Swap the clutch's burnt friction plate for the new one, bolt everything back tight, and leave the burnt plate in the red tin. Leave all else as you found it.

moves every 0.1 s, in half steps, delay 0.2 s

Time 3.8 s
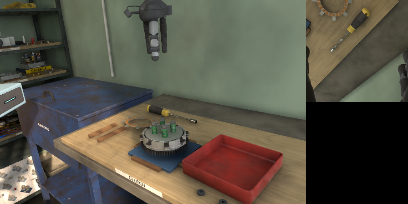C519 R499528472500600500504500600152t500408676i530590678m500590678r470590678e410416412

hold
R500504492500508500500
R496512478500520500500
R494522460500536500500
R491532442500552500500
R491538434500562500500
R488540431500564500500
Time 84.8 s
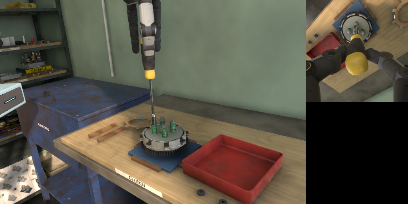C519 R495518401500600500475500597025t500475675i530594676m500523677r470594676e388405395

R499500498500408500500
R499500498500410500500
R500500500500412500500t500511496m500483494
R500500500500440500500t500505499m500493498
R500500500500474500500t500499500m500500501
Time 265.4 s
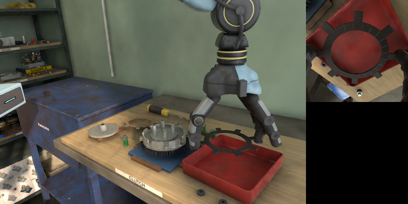C519 R541571377499600500600501505130t500421676i530595676m500574679r470599675e441448387

R500500500
hold
hold
R502502499499498498500t500512502i500499501m500483502
R503506497501496498500t500509502m500487502
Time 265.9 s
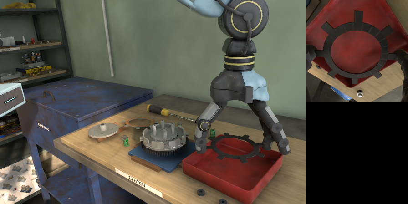C519 R543573376499600500600501501130t500421676i530595676m500574679r470599675e442448387

R501512498t500506502m500491502
R499516498t500505501m500493501
R500526500t500504501m500494501
R500534500i500502499m500495501r500501499
R500534500t500503501i500505497m500495501r500502498
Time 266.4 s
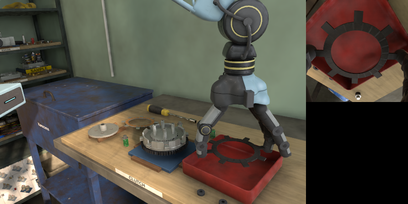C519 R543575375500600500600500503131t500420676i530594677m500575679r470599675e443450386

R498528501t500502501i500505497m500496501r500503498
R498522499i500505497m500497501r500503498
R499516498i500504498r500504498
R499508498i500504498r500504498
Ri500503498r500504498
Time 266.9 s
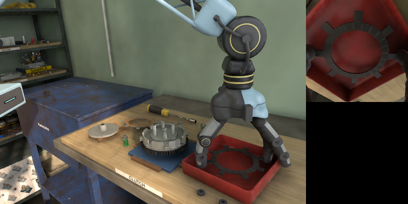C519 R543583375501600500600499503133t500420677i530603672m500576679r470603672e445453386

R500500500i500503498r500503498
hold
Rt500502500m500498500
Rt500501500i500499500m500499500r500500501
Rt500499500i500499501m500501500r500499501
Ri500499501
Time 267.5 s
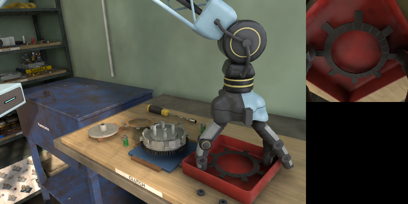C519 R543584375500600500600500503133t500420677i530607669m500576679r470609669e445453386

Rt500499500m500501500
Rt500499500m500501500
Rt500496500i500508495m500505500r500509494
Ri500513491m500505500r500513491
Ri500514490m500504500r500512491
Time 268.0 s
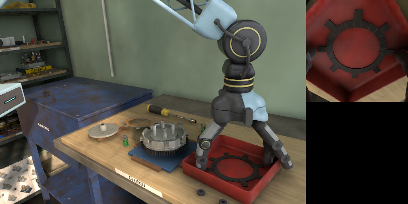C519 R543583375500600500600500503138t500418676i530608669m500579679r470609669e445453386

Ri500510492r500509493
Ri500506495
Rt500500499r500505496
Ri500502498r500505496
hold
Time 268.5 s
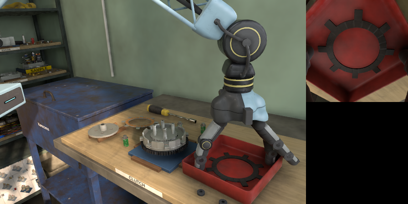C519 R543583375500600500600500503145t500415677i530623658m500583678r470621660e445453386

hold
R500492500r500502498
R500484500
R500472500
R500466500t500502500r500502498
R500456500t500506500m500496499
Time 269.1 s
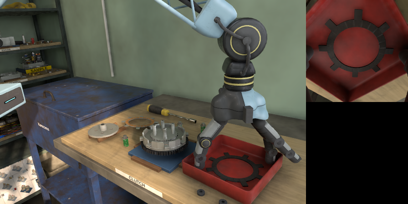C519 R543581375500600500600500503145t500414676i530624657m500583678r470623659e444452386

R497450503501498502500t500509500m500492499
R485446519500486500500t500510500m500490500
R468448539500470500500t500509500m500490500
R447456561498454501500t500507500m500489500
R437466575499442502500t500506500m500489500
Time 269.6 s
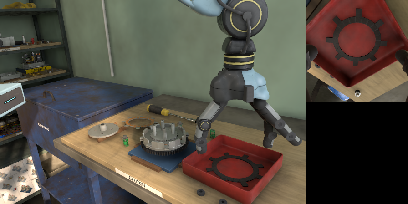C519 R541569378501600500600499510126t500424676i530624657m500574678r470622659e438443387

R431474583501438502500t500506500m500489500
R431474583501436502500t500506500m500489500
R429476585501436502500t500507500m500488500
R429482585501436502500t500508500m500488500
R429490585501436502500t500509500m500488496
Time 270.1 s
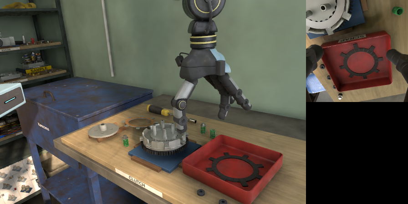C519 R524561397501600500581500559101t500433676i530624657m500557678r470622659e425429391

R429496585501436502500t500509500m500488491
R427498586501436502500t500509500m500489487
R427500586501436502500t500509500m500490486
R427504584501436502500t500509499m500491491
R431508585502436501500t500510493m500497495e480486504
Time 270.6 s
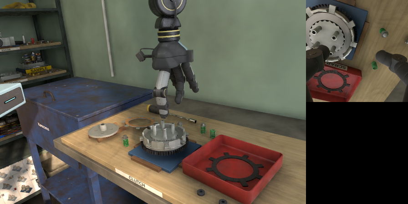C519 R506559420501600499534500594070t500444676i530624657m500538667r470622659e415420395

R433520582502436501500t500511489m500497499e492494502
R434532580501438502500t500511485e502500508
R434544580501440502500t500510487
R436546579500442500500t500507495m500498499r500502498
R435546576500442500500t500498504i500495504m500497499r500499500
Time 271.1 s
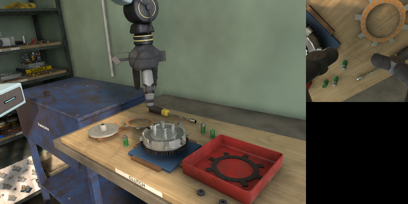C519 R487564441500600500477500597046t500461664i530624657m500531660r470622659e414418398

R438542572502446501500t500496502i500501500m500501500r500503497
R451536560502456501500t500500497m500501500
R464526542500468500500t500504495m500500501r500506495
R480512523500482500500
R492504509t500503499
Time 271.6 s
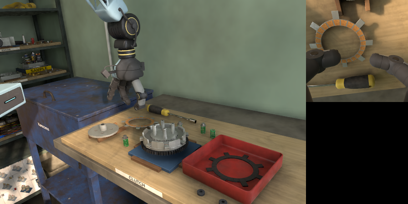C519 R473575459500600500436500577043t500464660i530625657m500530660r470621661e418421403

Rm500499500
Rt500503500i500497503m500496499r500499500
Rt500502500i500499500m500499499r500501499
Rt500502500r500502498
Ri500501499m500501500
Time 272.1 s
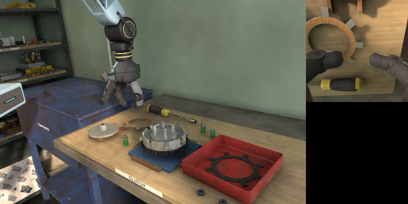C519 R471576461500600500432500573036t500468658i530624657m500528660r470622659e418421404

Ri500503497
R500502500i500503497
R500512500492500509500i500504496
R502524501486500517500i500503497
R505534503487500514500i500503497
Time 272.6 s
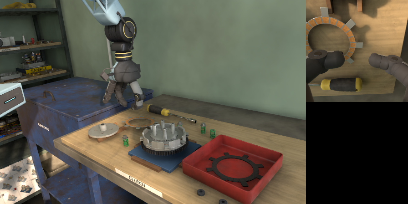C519 R471577461498600498432500573036t500469658i530620661m500528660r470623659e420423404

R502538501
R498532499i500503497
R498526501i500503497
R500522500i500506494
R500516500
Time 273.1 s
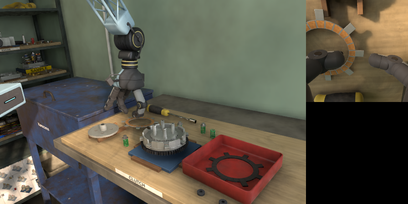C519 R471585461492599493432500573036t500469658i530618663m500528660r470623659e428430408

R500508500
hold
hold
Rt500502500m500499500r500502498
Rt500505500m500495500
hold
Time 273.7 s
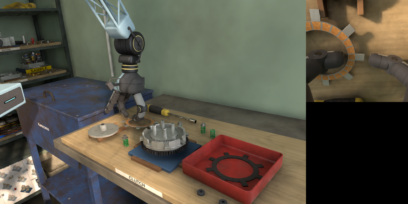C519 R471588461492599493432500573035t500469658i530619662m500528660r470623659e429431408

Rt500504500m500495500
Rt500503500m500495500
Rt500503500m500495500
Rt500503500m500495500
Rt500504500m500495501
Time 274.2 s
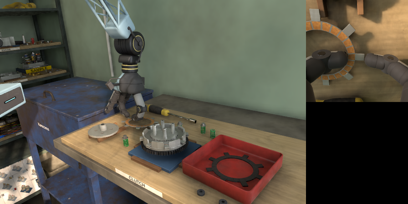C519 R471588461492599493432500573022t500475658i530619662m500520660r470622660e429431408

Rt500504500m500495501
Rt500500499m500499499
Rt500502498i500504497m500495496r500501499
Rt500503497i500499501m500493495r500496503
Rt500504497i500495504r500493506
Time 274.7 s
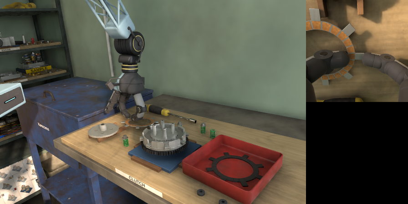C519 R471588461492599493432500573019t500476658i530619662m500518660r470622660e429431408

Rt500506497i500491507m500491496r500492506
Ri500491506r500494504
Ri500494504r500495503
Ri500494504r500494504
Ri500492505r500492505
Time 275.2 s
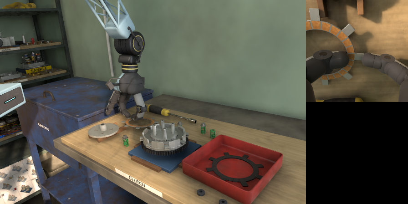C519 R471588461492599493432500573019t500476658i530610669m500518660r470610668e429431408

R500496500
R502490499
R501484498
R501478496i500498501r500495503
R503466491500500500500
R506454479502498499500
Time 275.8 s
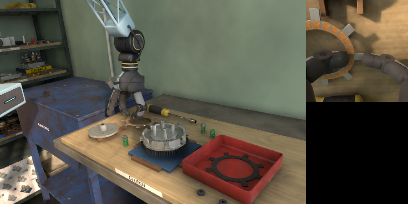C519 R471585461492599493432500573019t500476658i530602673m500518660r470604673e427429407

R517442453501496498500i500498501r500498501
R525438430503496497500
R531438416503496497500
R532440411503494497500
R534446409503494497500
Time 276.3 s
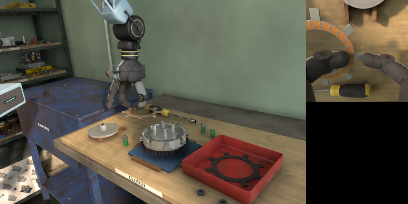C519 R475572450494600494430500572019t500476658i530600674m500518660r470601674e417421397

R534456404503494497500
R537474399505496494500
R540488396505494494500
R537506399503494495500
R534522411503494497500
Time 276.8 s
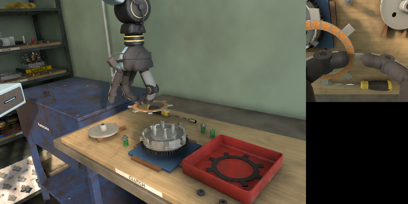C519 R485561426498600498427500568019t500476658i530600675m500518660r470601674e408418382

R521538444
R510544476
R501532498
hold
hold
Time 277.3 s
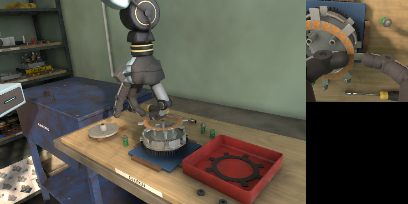C519 R491569410499600501424499565019t500476658i530600675m500518660r470601674e412423374

hold
hold
hold
hold
R500508500499500498500
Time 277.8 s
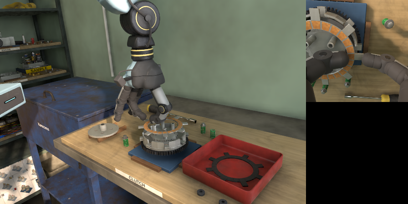C519 R491569410500600500424500565019t500476658i530600675m500518660r470601674e412422375

R499518498499498496500
R499522498
R501518498
R499516498
R500514500
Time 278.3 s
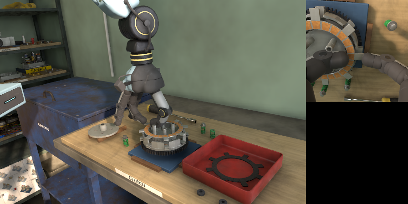C519 R491573410501600500424501565019t500476658i530600675m500518660r470601674e414424375

R500512500
R500510500
hold
hold
Rt500504499i500499500m500493497r500499500
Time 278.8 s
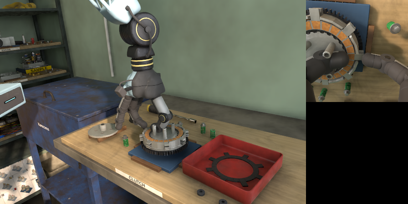C519 R491576410501600500424501565019t500476658i530600675m500518660r470601674e416425375

Rt500501500m500498499
Rt500499500i500501500m500501500r500501500
Ri500501500r500501500
Rt500498500m500502500
hold
Rt500496500m500504500
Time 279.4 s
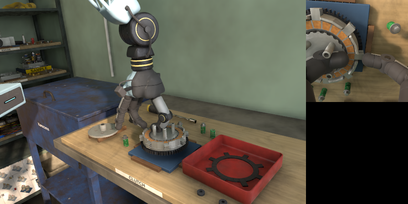C519 R491576410501600500424501565020t500475658i530600675m500519660r470601674e416425375

Rt500492500i500508495m500508500r500508495
Rt500491500i500513491r500513492
Rt500492501i500518487r500513491
Rt500494501i500515489r500511492
Ri500511492r500506495
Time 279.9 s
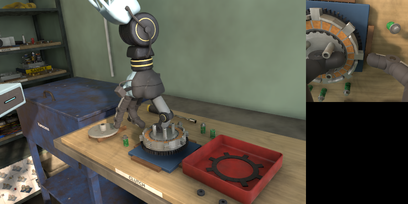C519 R491576410501600500424501565036t500468657i530611667m500527660r470613667e416425375

Rt500498501i500507495r500507494
Rt500500501i500504496r500507494
Ri500502498r500505496
Rt500501501r500505496
Rt500502501i500505496r500505496
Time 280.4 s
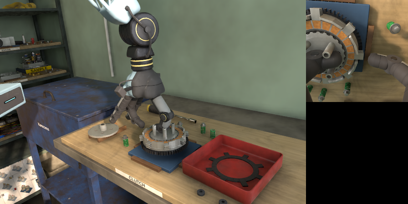C519 R491576410501600500424501565039t500465658i530622660m500527660r470615665e416425375

Ri500505496r500505496
Rt500503500r500505496
Ri500500499r500505496
Rt500502500r500505496
Rt500502500i500502498
